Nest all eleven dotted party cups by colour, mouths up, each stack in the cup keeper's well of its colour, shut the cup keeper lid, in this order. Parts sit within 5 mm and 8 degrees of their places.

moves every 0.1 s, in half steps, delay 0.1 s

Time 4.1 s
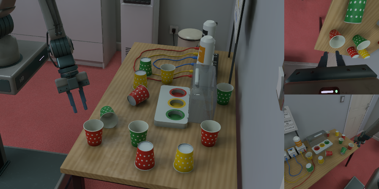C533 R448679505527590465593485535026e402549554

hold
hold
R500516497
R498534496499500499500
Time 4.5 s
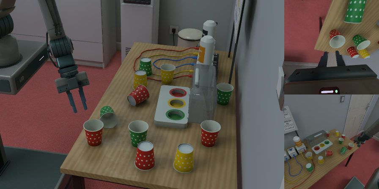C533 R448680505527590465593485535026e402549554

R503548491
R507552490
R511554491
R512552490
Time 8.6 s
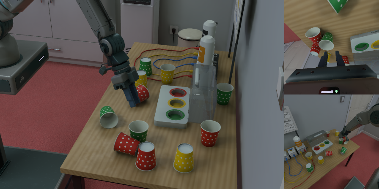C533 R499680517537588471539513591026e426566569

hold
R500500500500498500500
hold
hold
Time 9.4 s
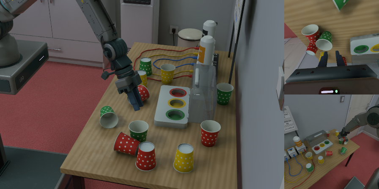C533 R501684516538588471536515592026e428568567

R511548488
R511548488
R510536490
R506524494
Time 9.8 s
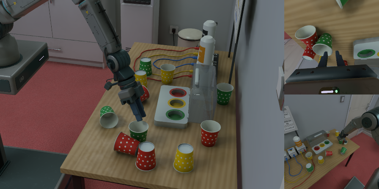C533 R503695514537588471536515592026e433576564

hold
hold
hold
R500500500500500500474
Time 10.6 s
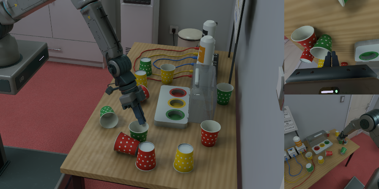C533 R504698513537588471536515592003e434578562

hold
R499482501
R502464504
R516450518500496500500
R532446536500490500500
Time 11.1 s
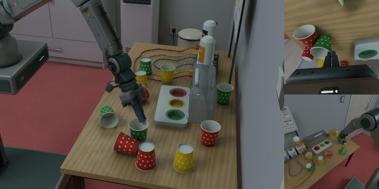C533 R504694513537588471536515592003e433576563

R547446553500484500500
R555452564499478499500
R561462569499474499500
R563472573499474499500
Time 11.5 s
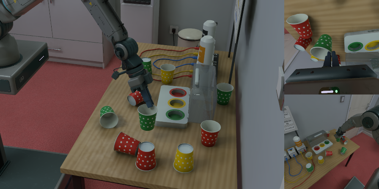C533 R513683523541588475526515595004e431572570

R563480573499474499500
R564484575500474497500
R565494573501476499500
R564500569499478499500
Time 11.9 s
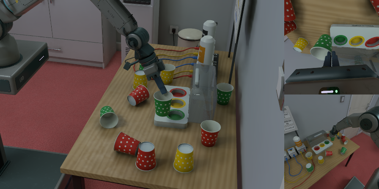C533 R526678539546587483507516599004e433573574

R551510557499484499500
R534514540
R516512518
hold
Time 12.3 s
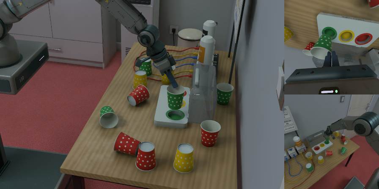C533 R537680552548587488496516599004e437580577

hold
hold
hold
R499512501503498511500
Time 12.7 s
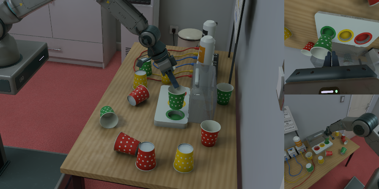C533 R537681552548587488496516599004e437581578

R496526504506498520500e517532502
R497534503506500517500e518536501
R499532504503500511500
R501528499
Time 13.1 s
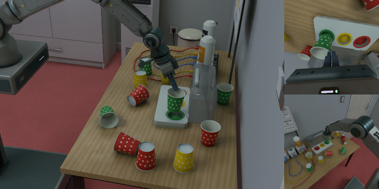C533 R537685553539592491494512599004e440586578

R507524496
R510522496500500497500
R508520497498500493500
R497522503495500485500
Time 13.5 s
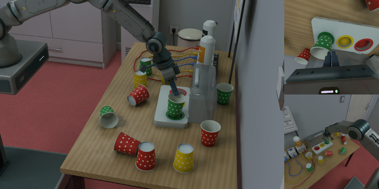C533 R538691552538592491494512599004e442591577

R489524506494500480513
R487514505494500486500
hold
hold
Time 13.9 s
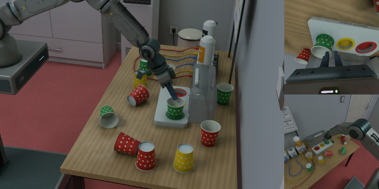C533 R536695553547587488495516599017e441589577

R500500500
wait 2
R497480503
R492460503501502499503
R474450489505506491500
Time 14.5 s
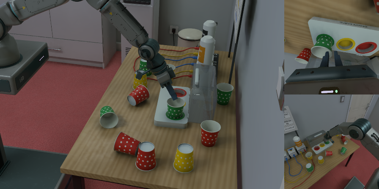C533 R536694553547587488496516599017e441588578

R455456466510510484506
R438468444512514476500
R425480434512518473500
R420488430511518471500
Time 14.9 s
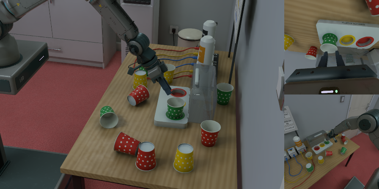C533 R528685547556582489504510599025e433575568

R420494430509516473500
R422502428506514473500
R422506428506512476500
R420510430505508483500
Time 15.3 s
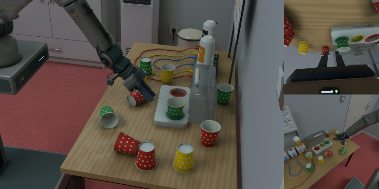C533 R511683531570570486518502598025e418570539

R420514427501504490500
R419518428e429516421
R419518428501500499500e425516425
R419518426e422516434
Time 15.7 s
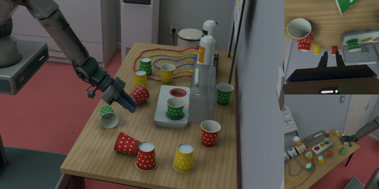C533 R494686516575564484522498597025e404572520

R420522427
R420526427
R423526430
R438528444
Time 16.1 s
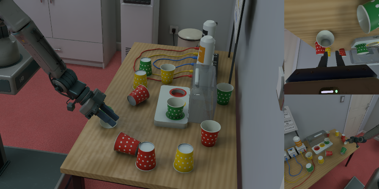C533 R478690500575564484522498597025e387576506

R455524460
R477516478
hold
hold
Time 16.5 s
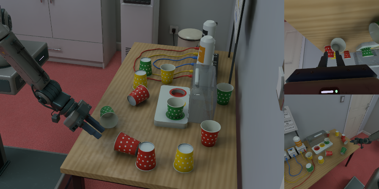C533 R467695491575564484522497597025e376582499

hold
R508502494500488500500
R517506488500476500500
R522510482500468500500
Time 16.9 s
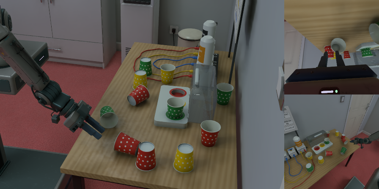C533 R468695491576564487519498598025e375583498

R528512482499466501500
R536522482499470501500
R542532485500476500500
R547540495
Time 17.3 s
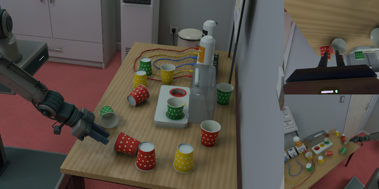C533 R475698487576565504496498600025e363602489

R545542502499496499500
R538536509
R527524504
R511510500
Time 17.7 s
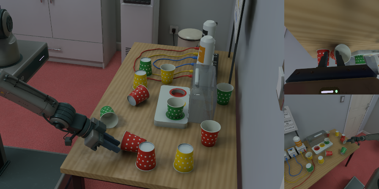C533 R484707487576564509490498599025e368618486

hold
R500500500
R500500500500500500475
hold
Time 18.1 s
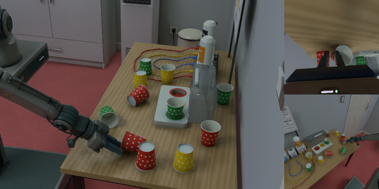C533 R485708487576564509490498599025e368618486

hold
hold
hold
hold
R499472501500504503500
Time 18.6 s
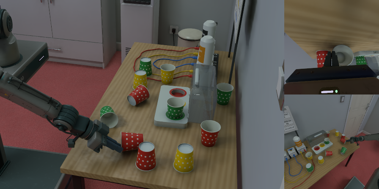C533 R485708487576564509490498599002e368618486

R499444504500510508500
R505432515500518517500
R511440527501526523500
R516444535502530524500
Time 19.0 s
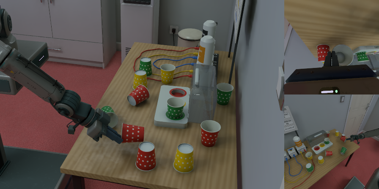C533 R485698489571570502500497600002e376599492

R519448543503530525500
R522456549503530525500
R525462552505530524500
R527466556508530524500
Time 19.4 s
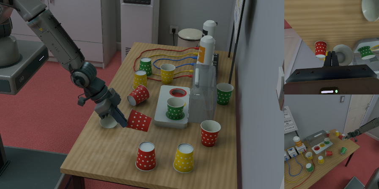C533 R490687498557582489522497598002e399573516

R528468557509530525500
R528472560509530525500
R530474562509530522500
R530476562510530521500
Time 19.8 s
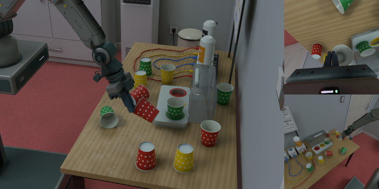C533 R496680512536592484546497589002e415564544

R528478560513528521500
R528480560515528522500
R530482562516530521500
R531482563516530518500
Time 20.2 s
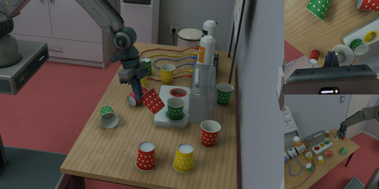C533 R501676524520597487562498578002e421565553

R530484562517528517500
R530484562517528517500
R530484564519530515500
R531486566520530514500
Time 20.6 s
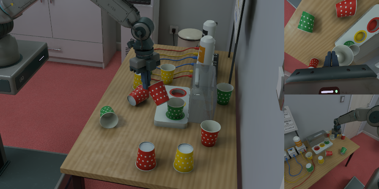C533 R507672537505600496578498563002e428570559

R531486563522528512500
R533488564522528512500
R533488564523530511500
R533492567524530509500
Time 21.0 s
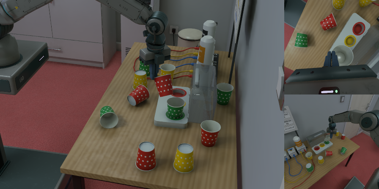C533 R514669552496599511590499544002e434579561

R533494564524530509500
R534496566524530506500
R534498566524528506500
R534502566524528504500
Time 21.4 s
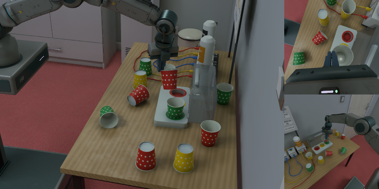C533 R521668566494596529597499523002e439588562

R536506564526530502500
R536510564527530501500
R534518563525530499500
R534526560524530498500
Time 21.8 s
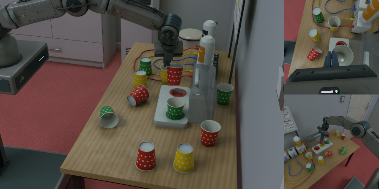C533 R528669580500588547600499502002e442596563

R532532556524528498500
R528534543520524497500
R519534529514518497500
R509518514508510497500
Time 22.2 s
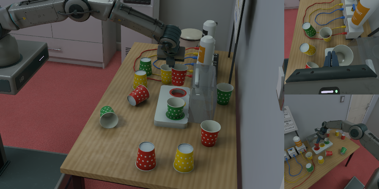C533 R534676590511580558598500482002e444601563

R503506503
hold
hold
R499518499500500506500
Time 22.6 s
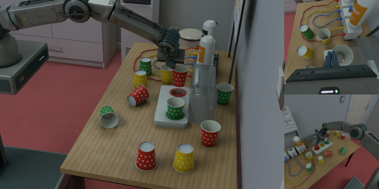C533 R535678591513579560598499479002e444602562

R499536499499502513500
R501540499
R501528501499500504500
R503522503
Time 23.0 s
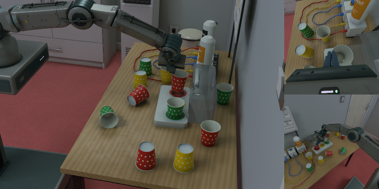C533 R535684591509580560598505479002e446608563

R509522503
R510522504501500499500
R509518503503500494500
R504512501
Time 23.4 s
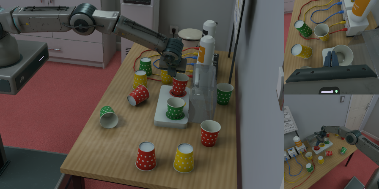C533 R537689592509580560598505479002e447615564

hold
hold
hold
R493512496504500490500
R484524493508500483514
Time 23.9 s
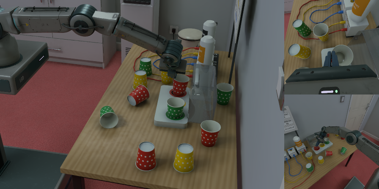C533 R537690592510579560598503479002e447616564

R486518495505500486500
hold
hold
hold
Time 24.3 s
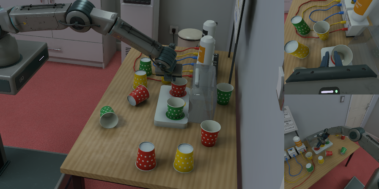C533 R535693591517576563598495479016e445610559

hold
R498482496
R493464493501500501515
R479450499504502501500
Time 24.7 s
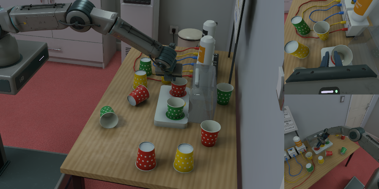C533 R535692591517576563598496479016e445609559

R462450511507504501540
R440454520510504501531
R424466524511504503520
R416488528509504503500
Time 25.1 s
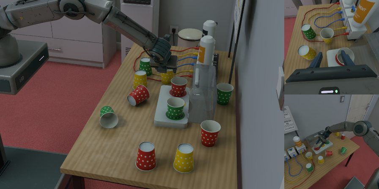C533 R527682593518573566597497476062e440594556

R413506530506504503500
R412520529e467460468
R416526525e474474470
R433530519e482488478
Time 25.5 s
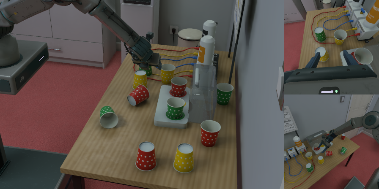C533 R509682599519570569596500473078e432581550

R454526514e491498486
R476518508e497502492
R492506503e500502497
hold
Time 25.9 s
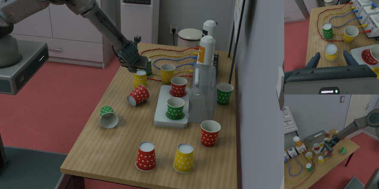C533 R498687601519570569596500473078e429580546

hold
R502512510500500500497
R503526520
R505536527500500500497
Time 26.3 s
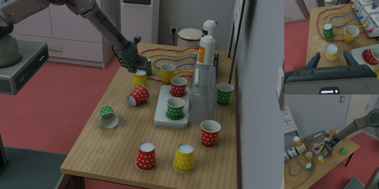C533 R498688602519570569596500473074e430581546

R506540525
R506544525501500499497
R506544525
R505534518500500500497
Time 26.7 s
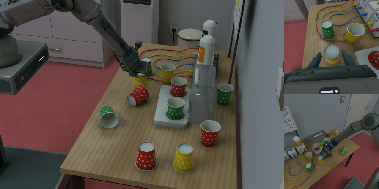C533 R499696608519569569596500473068e434588547

R503522511
R502510504500500500497
hold
R500500500500500500497
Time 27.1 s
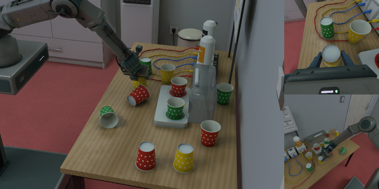C533 R500702611519569569596500473062e437592548

hold
R500500500500500500497
hold
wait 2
R500500500500500500497
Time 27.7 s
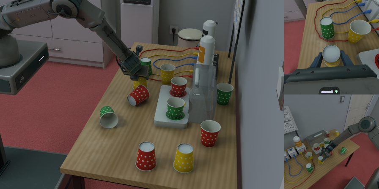C533 R500702611519569569596500474058e437592548

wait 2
R500478500496498502500
R499460499489498503497
R497460497478494506500
R494474494468492508500
